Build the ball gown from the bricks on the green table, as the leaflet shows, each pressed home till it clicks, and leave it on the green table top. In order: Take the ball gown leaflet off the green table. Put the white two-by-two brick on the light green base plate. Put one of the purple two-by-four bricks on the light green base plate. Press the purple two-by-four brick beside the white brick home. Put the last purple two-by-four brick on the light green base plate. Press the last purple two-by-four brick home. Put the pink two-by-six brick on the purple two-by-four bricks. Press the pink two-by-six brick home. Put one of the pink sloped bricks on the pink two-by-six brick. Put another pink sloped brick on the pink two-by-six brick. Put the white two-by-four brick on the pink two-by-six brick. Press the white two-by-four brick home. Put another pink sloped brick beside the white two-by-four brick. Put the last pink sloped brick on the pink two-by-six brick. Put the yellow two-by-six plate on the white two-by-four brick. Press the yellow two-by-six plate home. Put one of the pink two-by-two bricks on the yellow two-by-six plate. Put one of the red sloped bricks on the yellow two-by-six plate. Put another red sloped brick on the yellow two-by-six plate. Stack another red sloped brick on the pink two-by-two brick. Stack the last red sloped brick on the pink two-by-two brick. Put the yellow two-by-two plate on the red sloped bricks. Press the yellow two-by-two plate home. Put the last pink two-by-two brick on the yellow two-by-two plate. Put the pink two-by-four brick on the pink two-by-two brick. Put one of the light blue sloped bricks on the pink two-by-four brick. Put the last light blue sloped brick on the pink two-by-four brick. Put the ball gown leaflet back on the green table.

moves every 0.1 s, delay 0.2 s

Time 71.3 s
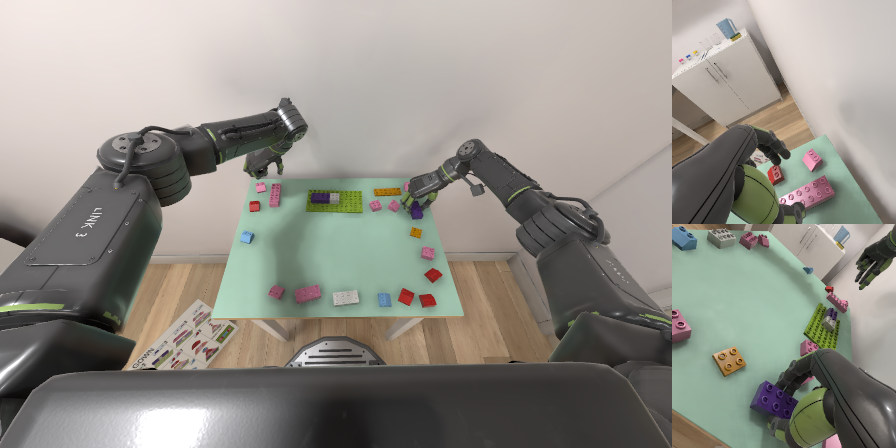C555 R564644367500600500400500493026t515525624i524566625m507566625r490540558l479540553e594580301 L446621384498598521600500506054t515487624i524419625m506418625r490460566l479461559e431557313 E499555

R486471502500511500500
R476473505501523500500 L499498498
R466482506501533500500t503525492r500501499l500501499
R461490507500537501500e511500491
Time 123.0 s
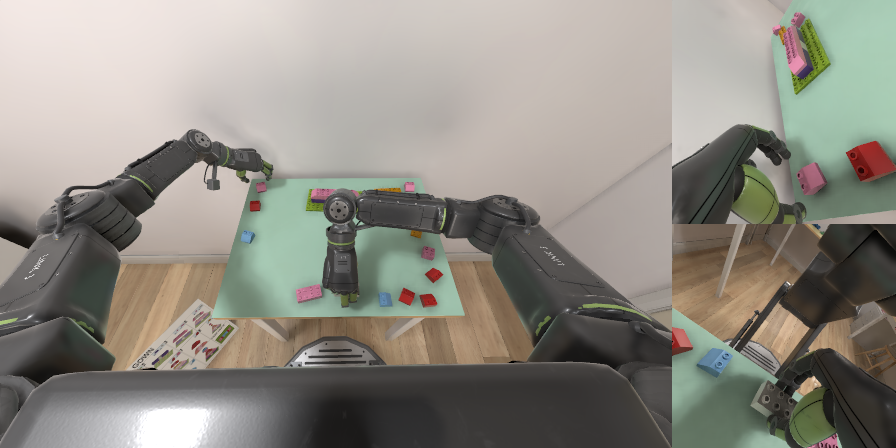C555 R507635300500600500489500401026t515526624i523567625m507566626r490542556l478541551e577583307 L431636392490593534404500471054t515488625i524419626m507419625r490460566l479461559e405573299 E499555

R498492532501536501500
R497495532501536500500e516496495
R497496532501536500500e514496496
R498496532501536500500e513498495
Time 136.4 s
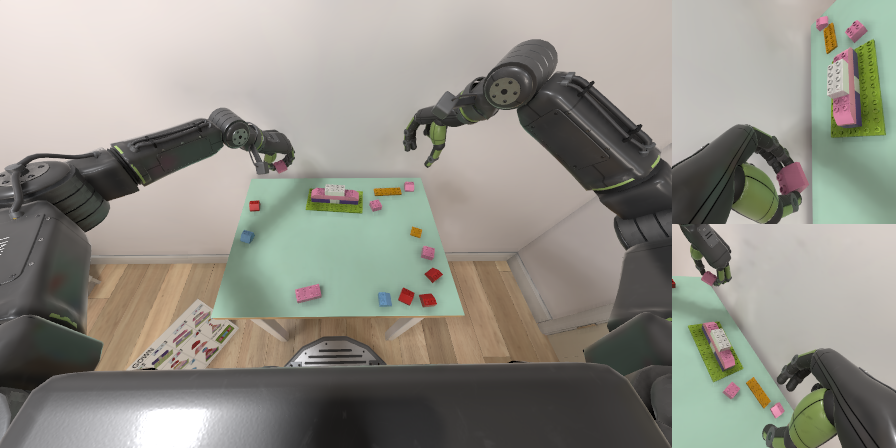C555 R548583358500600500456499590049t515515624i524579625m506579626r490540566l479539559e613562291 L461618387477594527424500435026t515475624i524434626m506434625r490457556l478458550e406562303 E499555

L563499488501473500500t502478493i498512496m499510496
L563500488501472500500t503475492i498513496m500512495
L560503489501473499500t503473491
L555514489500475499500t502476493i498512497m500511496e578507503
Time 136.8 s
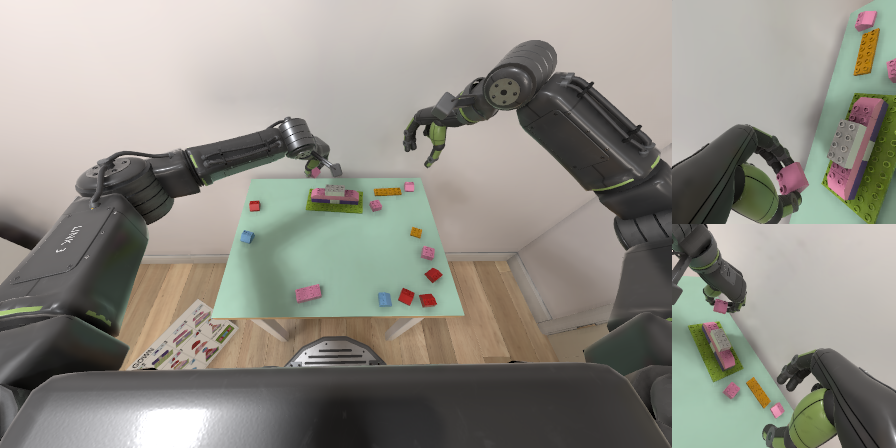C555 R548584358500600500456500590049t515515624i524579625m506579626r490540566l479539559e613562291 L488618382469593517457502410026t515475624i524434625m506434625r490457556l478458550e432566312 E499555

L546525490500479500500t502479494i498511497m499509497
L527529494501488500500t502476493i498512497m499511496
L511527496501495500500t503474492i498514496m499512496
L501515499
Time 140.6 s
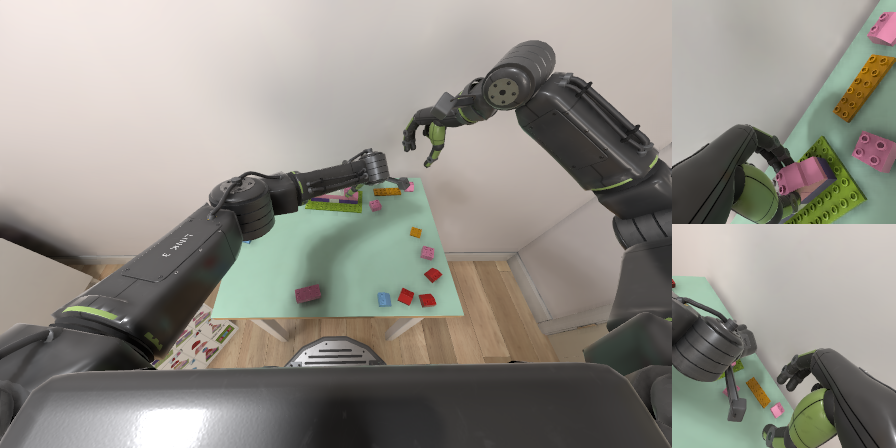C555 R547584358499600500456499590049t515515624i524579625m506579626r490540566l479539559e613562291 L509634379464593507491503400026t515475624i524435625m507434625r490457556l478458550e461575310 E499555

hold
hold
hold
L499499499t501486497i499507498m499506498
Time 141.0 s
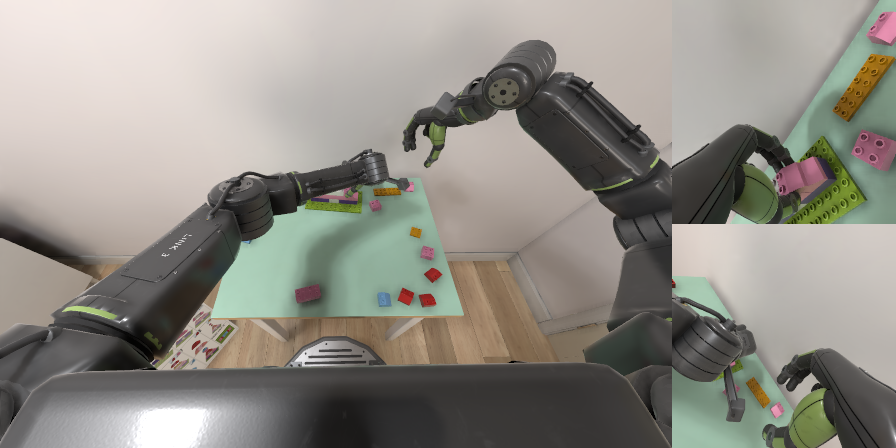C555 R547583358499600500456499590049t515515624i524579625m506579626r490540566l479539559e613562291 L509634379464593507491503400027t514476624i525434625m507434625r490457556l478458550e460575310 E499555

L499498499t501500500i500501500m500501500
Lt500502500i500498500m500498500
Lt500504500i500496500m500496500
Lt500509500i500488500m500489500r500501502l500501501
L499496498t500511500i500487500m500488500r500504504l501502505
L499484496t501506500i499491500r500501505l500501504
L499471492m500497500r500501503l501502504
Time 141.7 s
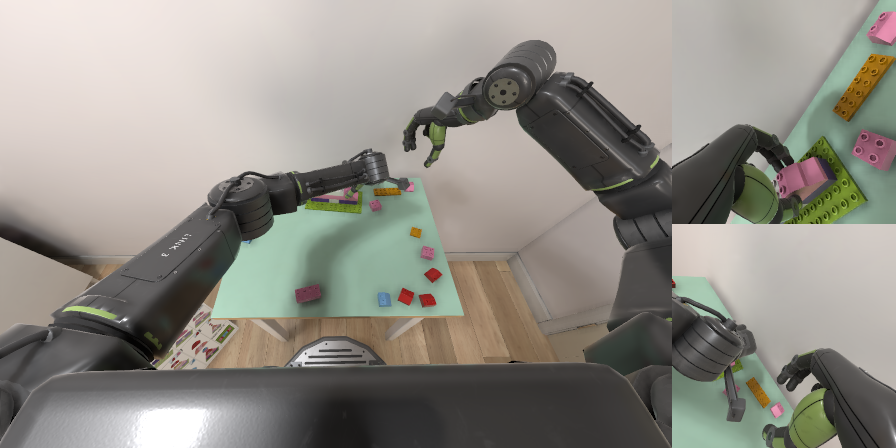C555 R547584358499600500456499590049t515515624i524579625m506579626r490540566l479539559e613562291 L509634379464593506491503400041t514482624i525426626m507426625r490457557l478459551e460574310 E499555

L499462479r500499505l500501504
L499460467t500499500l501501504
L498473467l500500504e486490504
L499488474r500500502
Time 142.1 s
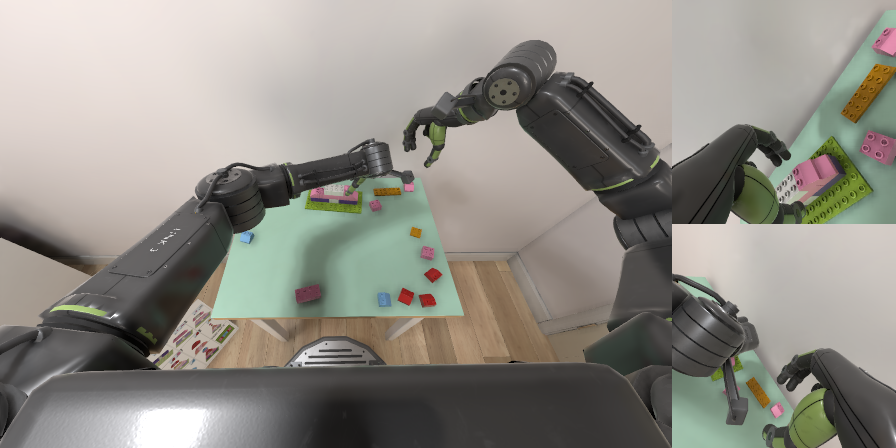C555 R547584358499600500456499590049t515515624i524579625m506579626r490540566l479539559e613562291 L509620370464593507491504401051t515486624i524420625m507421625r490459563l478461558e453569312 E499555

L499497486
L500499495r500501501
hold
L499499499r500501501
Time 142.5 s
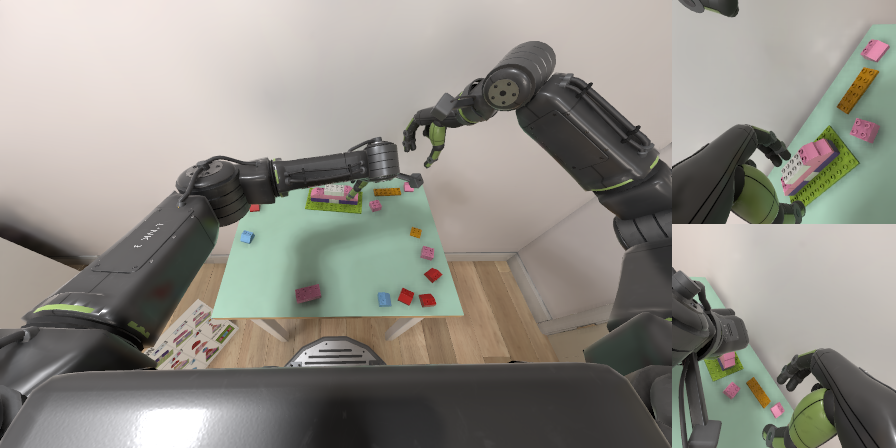C555 R547584358499600500456499590049t515515624i524579625m506579626r490540566l479539559e613563291 L509617364464593507491504400050t515486624i524420625m507421625r490459565l478461560e451569313 E499555

B501500500
B508498499
B519494498
B527491497
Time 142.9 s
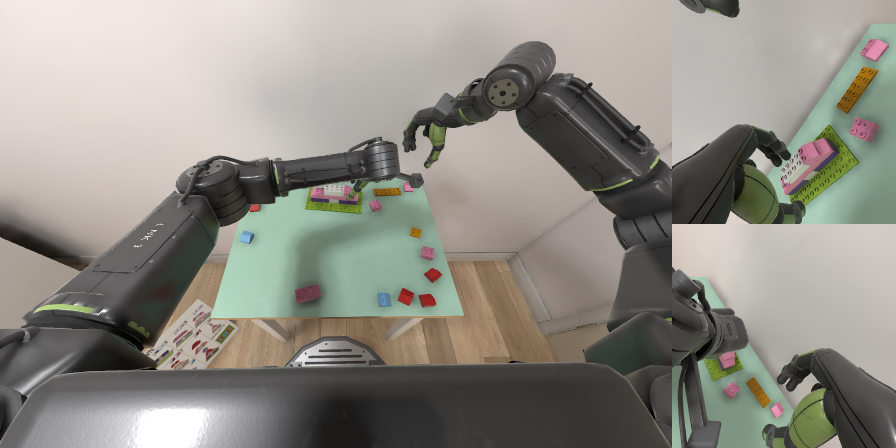C555 R547583359500600501456499590049t515515624i524579625m506579626r490540566l479539559e613563292 L509616364464593507491504400050t515486624i524420625m507421625r490460566l478461560e451569314 E499555

B527491497
B517495498
hold
hold
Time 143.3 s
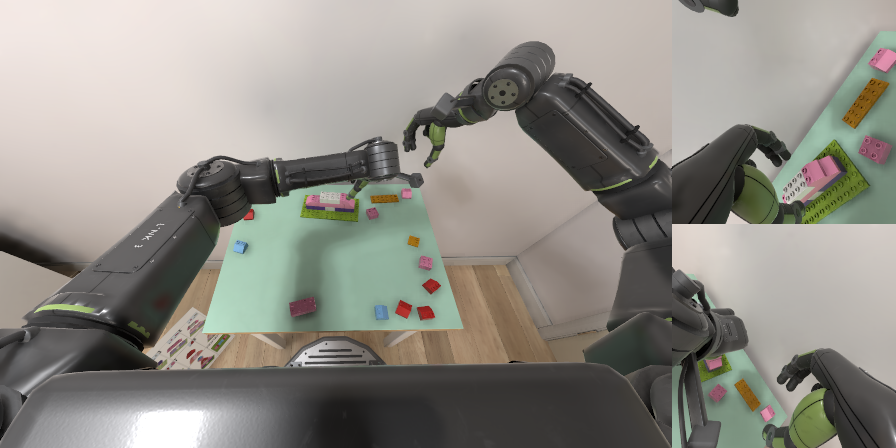C555 R547585358499600499456500590049t515515624i524579625m506579626r490540566l479539559e612562288 L509618363464593506491502400050t515486624i524420625m507421625r490460566l478461560e450568310 E499555

hold
hold
hold
hold
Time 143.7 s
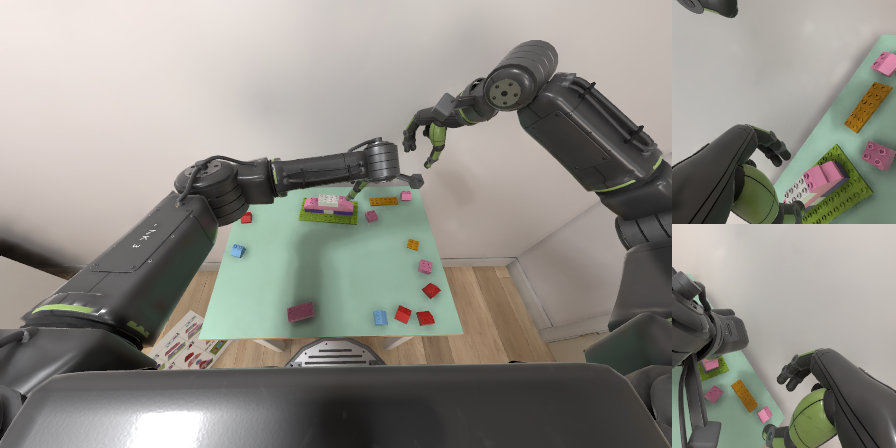C555 R547583358500600501456499590049t515515624i524579625m506579626r490540566l479539559e614563292 L509616364464593507491504401050t515486624i524420625m507421625r490460566l478461560e451569314 E499555

hold
hold
hold
R499498499500499500500t500501500i500499500m500498500 L498497497t500501500i500499500m499499500
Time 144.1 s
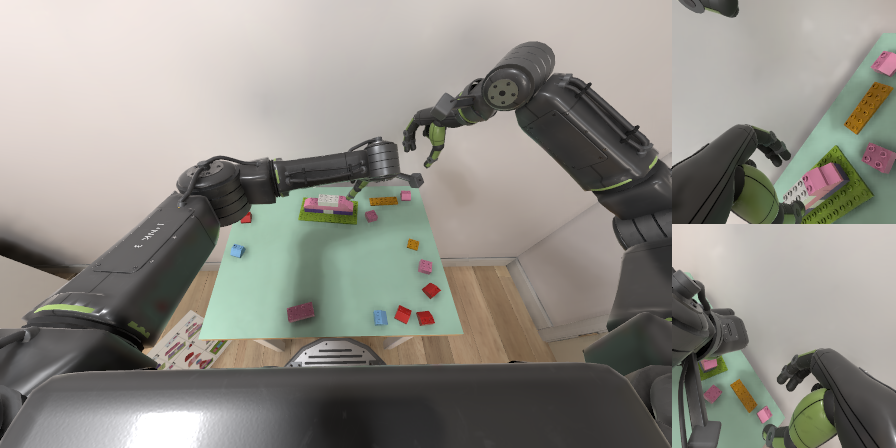C555 R547584358499600500456500590049t515515624i524579625m506579626r490540566l479539559e613563291 L509617364464593506491503400050t515486624i524420625m507421625r490460566l478461560e451569312 E499555

R501495504500495499500t500503499m500498499 L493491492500503498500t500502500i500498500m499498500
R504496509501488498500t500512499i499495500m500494499r500500498l500500499 L485484484499507496500
R506515514502479497500t500504500i499498500m500498500r500501500l500499500 L472487472498512494500i500499500
R509537519503472497500t499500500i500497500m500499500r500500501 L462495460497516492500
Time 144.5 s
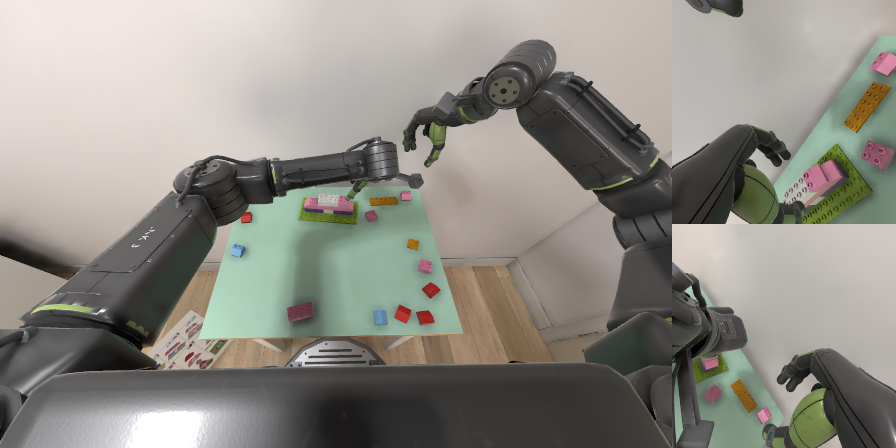C555 R548583360500600501451500587046t516517624i524578625m506577625r490540566l479539559e612562292 L507614361466594508487504401052t515487624i524419625m506420625r490460566l478461560e443568313 E499555

R511550522503469497500r500500501 L457502454496518490500e425507481
R512552522504468497500t500498500 L457506454495519490500
R513554522505467497500 L456509452494520491500
R513552522506468497500 L458510453494519491500
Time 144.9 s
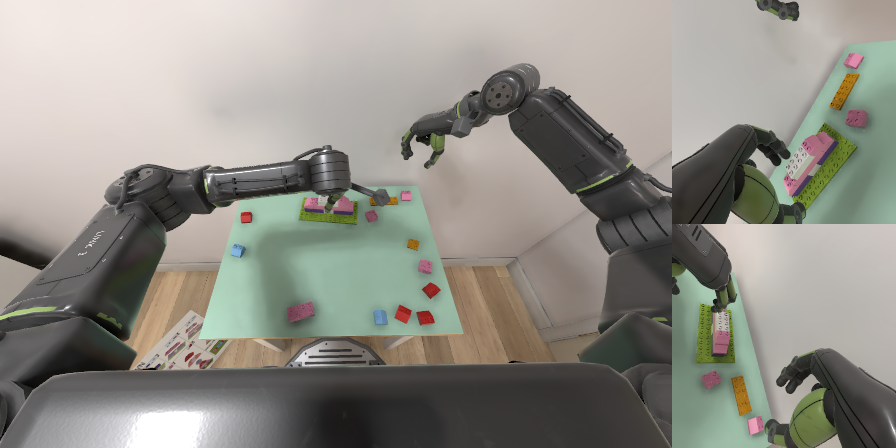C555 R553603371504600506416500554041t515519624i524575625m506575625r490540566l478539559e609570293 L490614342483598510461502408054t515488624i524419625m506419625r490460566l478461560e412571305 E499555

R512548520505471498500 L462512458493517492500
R511545517505474498500 L465515462493516493500
R509539513504479499500 L472517469495513495500
R506532508503487499500 L481519478496509496500
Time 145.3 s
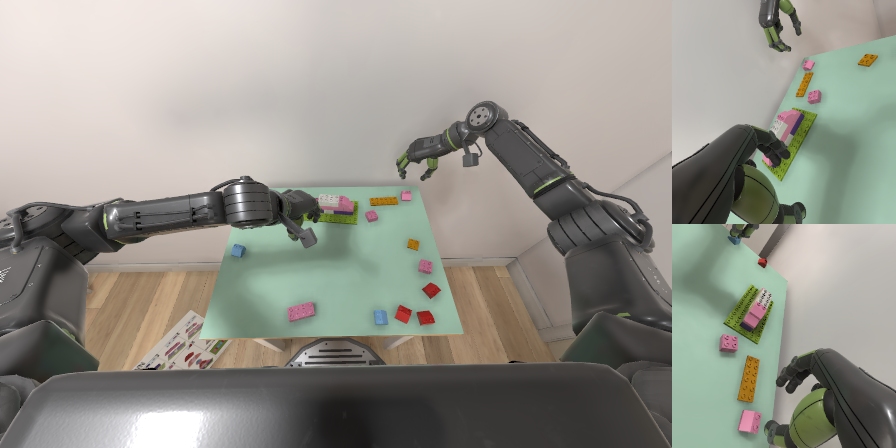C555 R558622380502599513402499518041t515519624i524575625m506575625r490540566l478539559e596577301 L476618325495600505440501420054t515488624i524419625m506419625r490460566l478461560e386571284 E499555

R504523504502493499500 L489518487497505498500e487497483
R503511501
L500501499
L500499499500500500500
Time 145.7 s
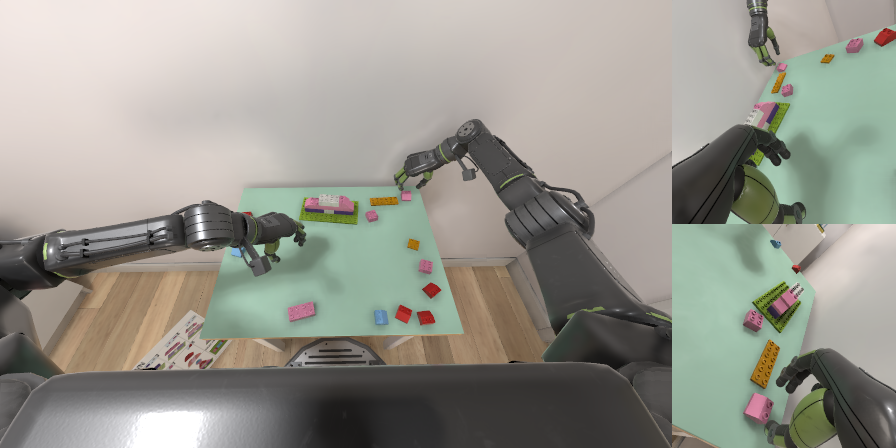C555 R560635384500599517400500500041t515519624i524575625m506575625r490540566l478539559e588578306 L469626317500600500431500428054t515488624i524419625m506419625r490460566l478461560e380570275 E499555

hold
hold
hold
hold
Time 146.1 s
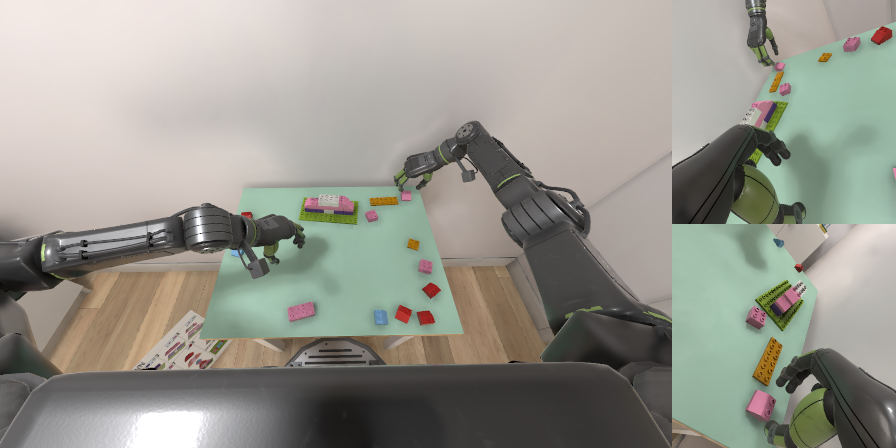C555 R560635384500598517400500500041t515519624i524575625m506575625r490540566l478539559e588578305 L469626317500600500431500428054t515488624i524419625m506419625r490460566l478461560e380570275 E499555

L501500500
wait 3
R499503498500501500500t500502500
R499508498500503500500t500508499i499496499m500497499r500500499l501501499
R499511498t500503500i500499500m500499500r500501500l501501500
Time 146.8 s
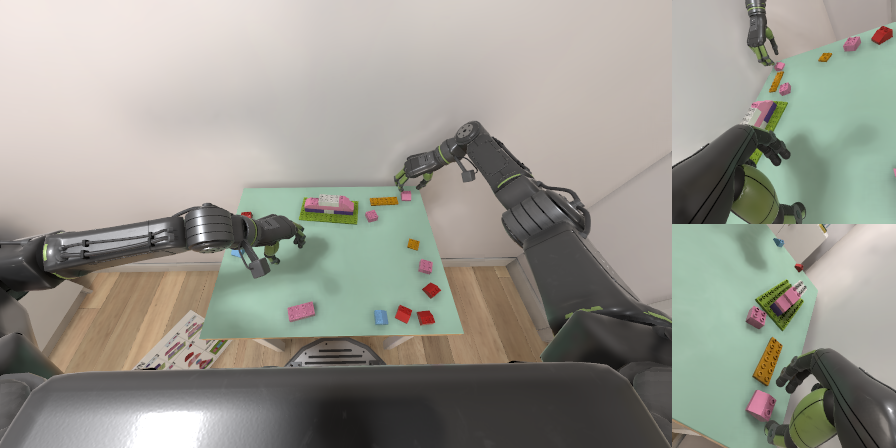C555 R560635384500598517400500501041t515519624i524575625m506575625r490540566l478539559e588578305 L469626317500600500431500428054t515488624i524419625m506419625r490460566l478461560e380570275 E499555

R500511499t501509499i499495500m500495500r500500498l500501499
R500513499t500501500i500500501m500500501r500500501l500500501
R500515499t500496501
R499509498r500500501
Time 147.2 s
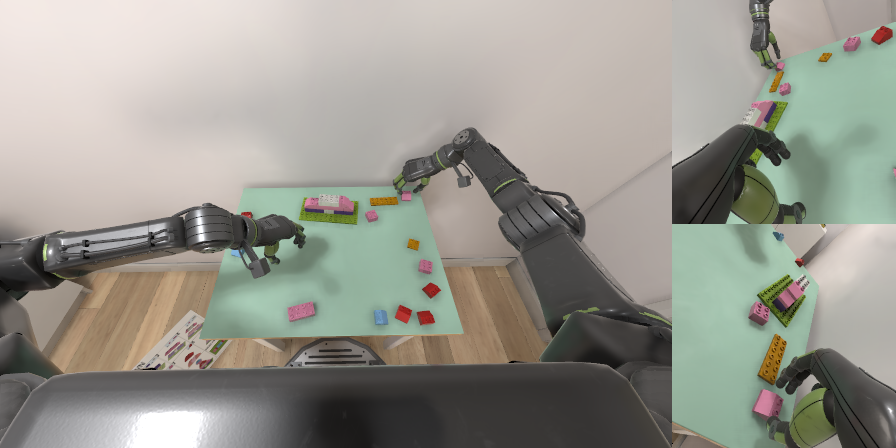C555 R560641384501598517400500503031t516526623i523571625m506572625r490540565l479540559e586580305 L469626317500600500431500428054t515488624i524419625m506419625r490460566l478461560e380570275 E499555

R500502498
Ri500501500
hold
hold
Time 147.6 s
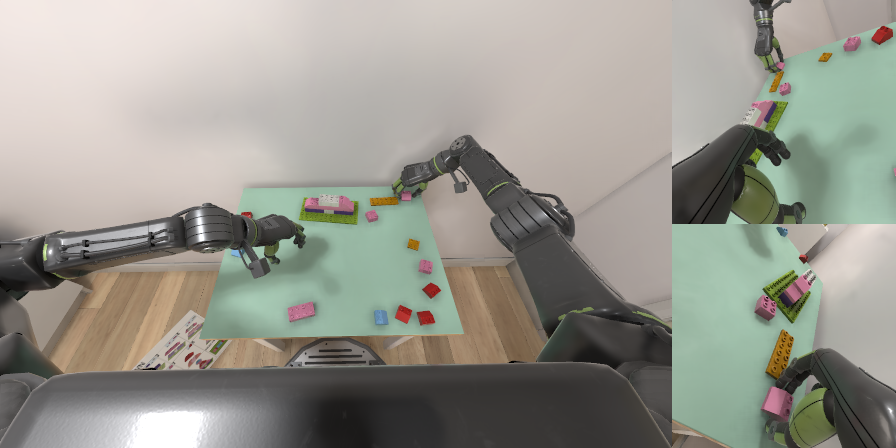C555 R560644383501598517400500503037t515521625i523572626m506573625r490540566l479539560e584581305 L469626317500600500431500428054t515488624i524419625m506419625r490460566l478461560e380570275 E499555

hold
Rt500506500i500494500m500495500
hold
Rt500506500i500494500m500495500
Rt500501500i500494500m500495500
Rt500506498i500497499m500497499
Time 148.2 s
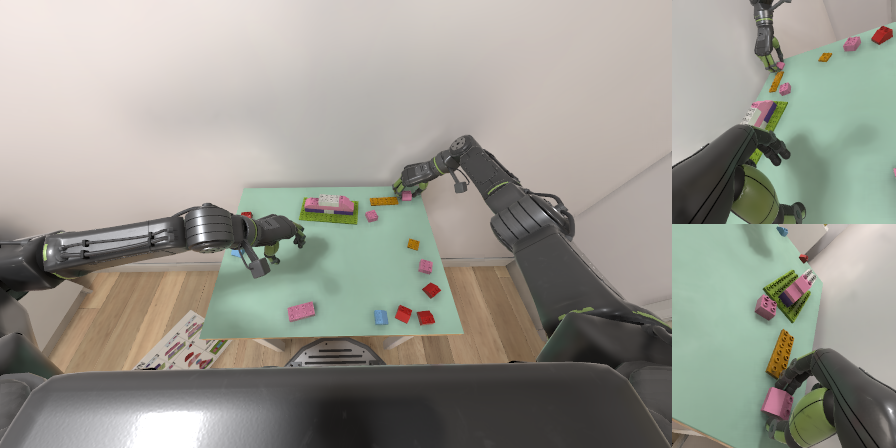C555 R560644383501598517400500503030t515524625i523569626m506569625r490540566l479539560e584581306 L469626317500600500431500428054t515488624i524419625m506419625r490460566l478461560e380570275 E499555

Rt501517495i499493497m500494497r500500497l500500498
R500499499t502527492i499490497m500491496l501500497
Rt502526492i499488497m500489496r500500497
Ri499487497r500500497l501501497
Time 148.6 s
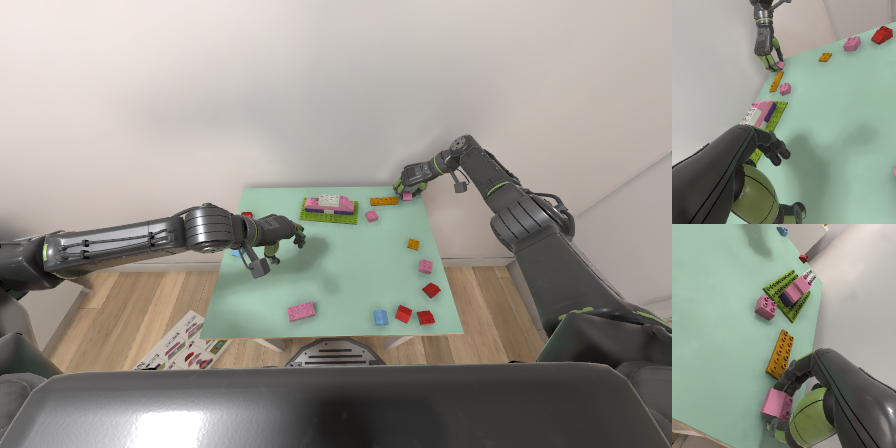C555 R560644383501598517400500503027t515526624i524567625m506568625r490540565l479539559e584581306 L469626317500600500431500428054t515488624i524419625m506419625r490460566l478461560e380570275 E499555

Ri498486496m500488496r500500497
Rr500500497l500500498
Rt503525492i498487496r500500497l500500498
hold
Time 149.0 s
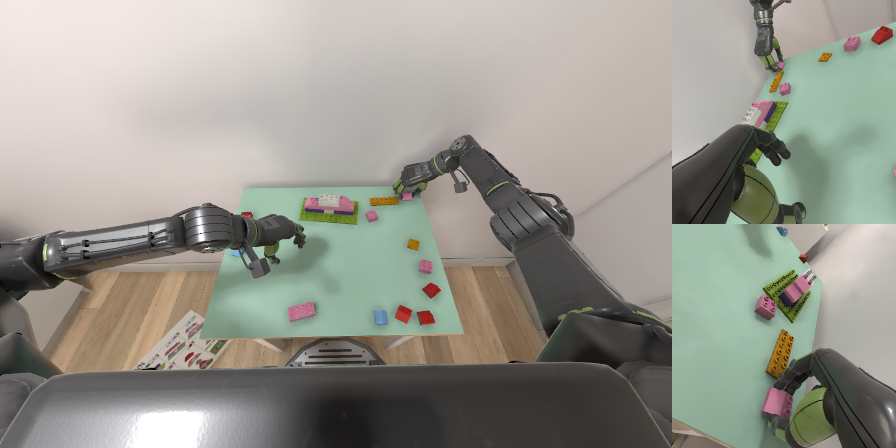C555 R560644384501598517400500503026t515526624i524567625m507568625r490540561l479540555e584581306 L469626317500600500431500428054t515488624i524419625m506419625r490460566l478461560e380570275 E499555

Rr500501497l500501498
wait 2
R500484499r500501499l500501498
R499467499500501500500
R494451498500504500500e524486494
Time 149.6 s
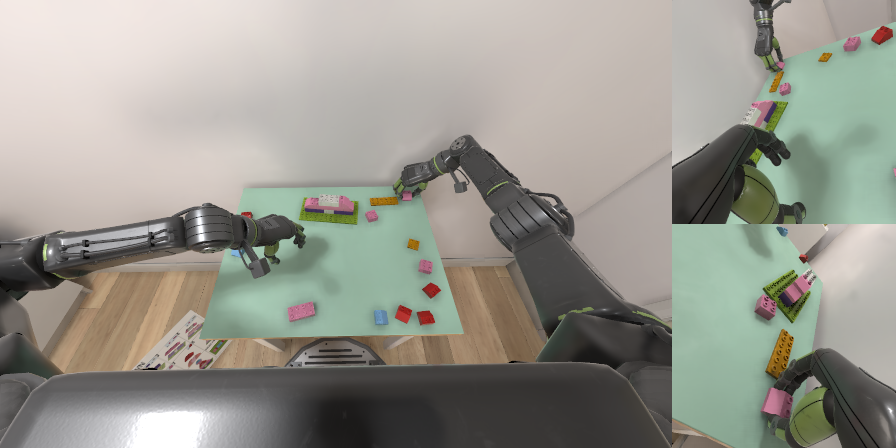C555 R560644383501599517400500503026t515526624i524567625m507568625r490541557l478541552e585580305 L469626317500600500431500428054t515488624i524419625m506419625r490460566l478461560e380570275 E499555

R486445497500508501500r499501499e525484493
R471453496500517501500
R456467493500525500500
R447482492500530500500
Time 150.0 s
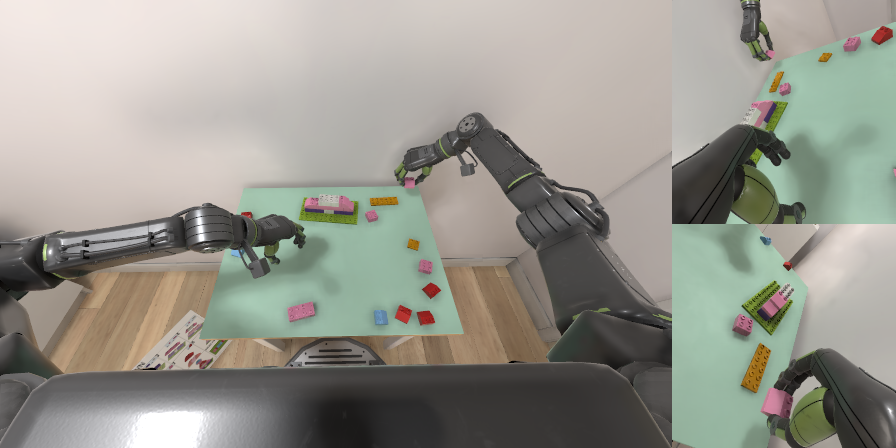C555 R556623383502598517401500513026t515526624i524567625m507568625r490542556l478542551e596575302 L469626317500600500431500428054t515488624i524419625m506419625r490460566l478461560e380570275 E499555

R444493491500532501500e493508501
R443498491501532501500t504525491r500501500
R442499491501532501500
R443499491501533501500
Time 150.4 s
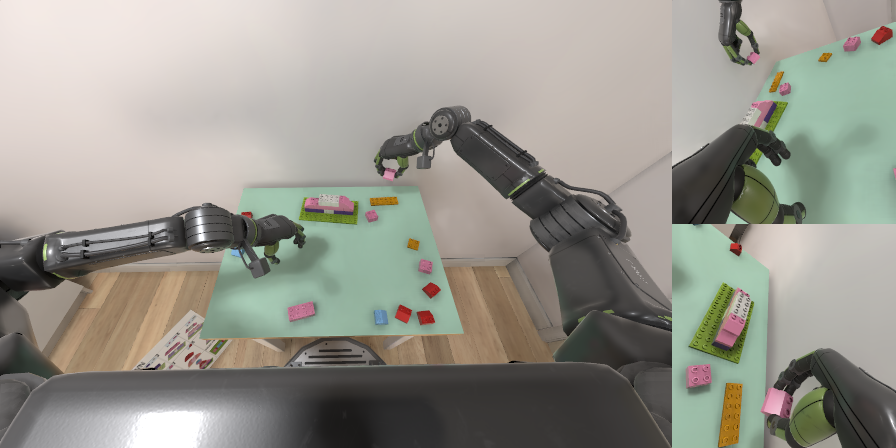C555 R533617379509599514416500554026t515526624i524567625m507568625r490542556l478542551e594578302 L469626317500600500431500428054t515488624i524419625m506419625r490460566l478461560e380570275 E499555

R441498491502535501500
R437498491502537501500
R437498491502538501500
R438503490502537500500
